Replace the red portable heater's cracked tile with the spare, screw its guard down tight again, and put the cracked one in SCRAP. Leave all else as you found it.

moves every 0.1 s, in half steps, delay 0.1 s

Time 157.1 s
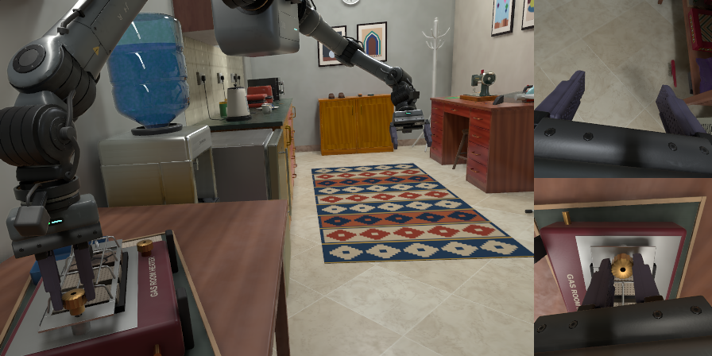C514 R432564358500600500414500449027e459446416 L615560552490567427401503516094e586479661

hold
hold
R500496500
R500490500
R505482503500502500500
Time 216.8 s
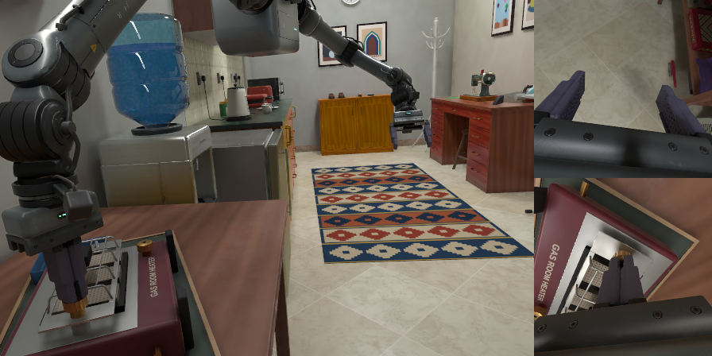C514 R432563358500600500439500421005e461446415 L614561552490567427401503516094e586479661

R501514504500620500500
R501512504500622500500
R501512504500622500500
R501512506500622500500
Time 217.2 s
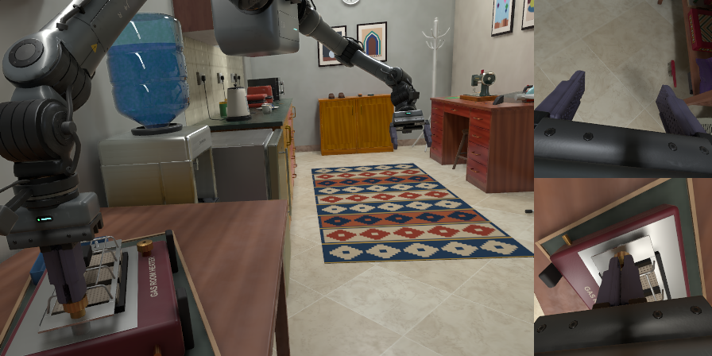C514 R432563358500600500400500510005e461446415 L614561552490567427401503516094e586479661

R501512506500620500500
R501512506500620500500
R501512506500620500500
R501512506500620500500
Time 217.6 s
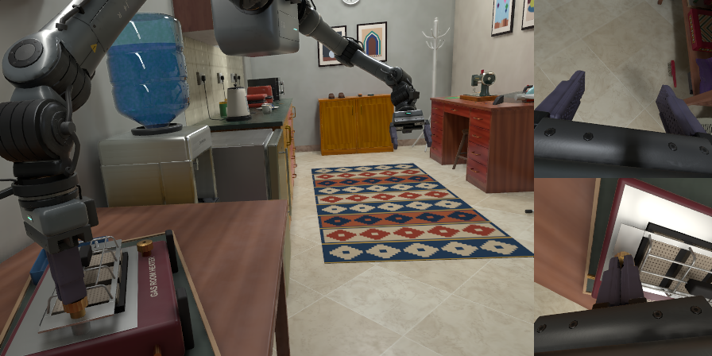C514 R431563358500600500436500577005e461446415 L614561552490567427401503516094e586479661

R503512505500622500500
R503512504500622500500
R503512504500622500500
R503512504500620500500
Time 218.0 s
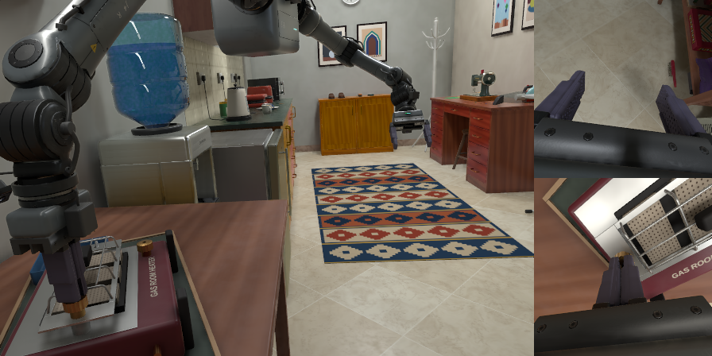C514 R431563358500600500520500598005e461446415 L614561552490567427401503516094e586479661

R503512504500620500500
R502512502500620500500
R502512502500622500500
R500512502500614500500
